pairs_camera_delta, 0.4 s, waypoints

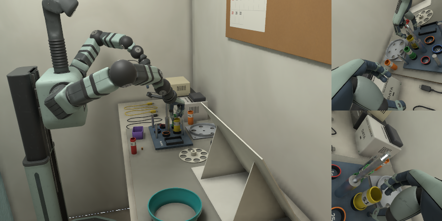R 50 28 1361, 6 92 40, 66 -33 68, 36, tips 13 14 105, 20 64 106, 6 62 105, -8 35 48. L -66 -124 1530, 1 96 29, -91 -11 39, 48, tips 12 -9 104, 20 -70 105, 5 -70 105, -8 -34 55. Base. Camera 620, -5 -94 -35

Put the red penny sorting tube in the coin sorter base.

R: position x=-32 y=-18 z=-92 rotation rx=+5.1 ry=-2.1 rz=-6.7 grip=+15 thumb thumb_x=+0 thumb_y=-7 thumb_z=+0 index index_x=+0 index_y=+8 index_z=+0 middle middle_x=+0 middle_y=+9 middle_z=+0 ring ring_x=+0 ring_y=-1 ring_z=+6 | L: position x=-19 y=+51 z=-77 rotation rx=-2.3 ry=+3.9 rz=+2.7 grip=+1 thumb thumb_x=+0 thumb_y=+0 thumb_z=+0 index index_x=+0 index_y=+0 index_z=+0 middle middle_x=+0 middle_y=+0 middle_z=+0 ring ring_x=+0 ring_y=+0 ring_z=+0 | base forward=+0 left=+0 turn_left=+0.0
